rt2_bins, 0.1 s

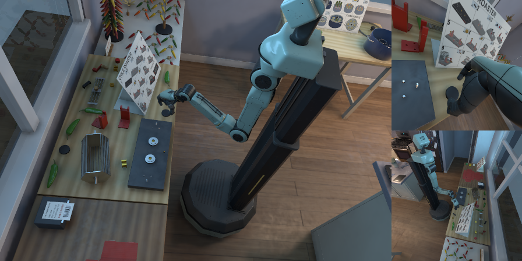R 505 -112 71, 2 5 -100, 82 -58 -1, 39, tips 20 16 142, 20 96 142, 8 53 90, -13 49 79. Base. Camera 299 903 1352, 0 -58 -81, -97 -21 15

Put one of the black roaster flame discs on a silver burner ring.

0 127 124 122 125 129 132 169 128 123 128 128 132 126 129 128 129 128 128 129 128 128 128
